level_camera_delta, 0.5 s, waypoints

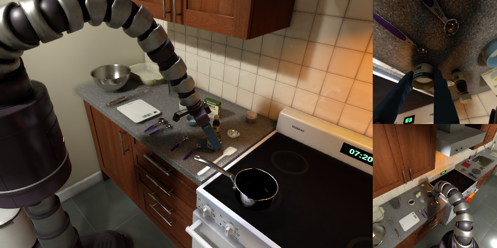R 116 664 904, 43 90 10, -24 0 97, 59. Camera 688, 0 55 84, 100 0 0

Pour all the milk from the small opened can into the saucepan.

R501493499500500500491
